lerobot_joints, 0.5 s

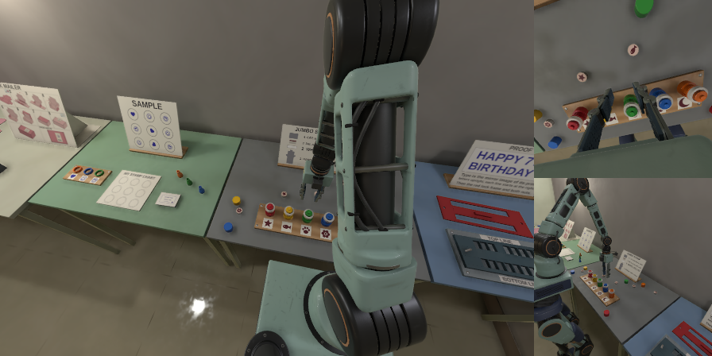R joints -23 36 -18 125 28 22 -17, 411 53 98, 0 0 -100, 0 -100 0, 44. Torso joints 406. Base. Camera -9 149 772, 57 11 -81, 19 -98 0
{"j1.pos": -23.5, "j2.pos": 36.4, "j3.pos": -17.6, "j4.pos": 125.2, "j5.pos": 27.9, "j6.pos": 22.0, "j7.pos": -17.1, "grip.pos": 32, "t1.pos": 406.0, "forward.pos": 0.0, "left.pos": 0.0, "turn_left.pos": 0.0}

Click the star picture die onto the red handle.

{"j1.pos": -33.4, "j2.pos": 46.3, "j3.pos": -16.5, "j4.pos": 112.8, "j5.pos": 29.6, "j6.pos": 24.6, "j7.pos": -5.7, "grip.pos": 32, "t1.pos": 406.1, "forward.pos": -0.1, "left.pos": 0.0, "turn_left.pos": 0.0}
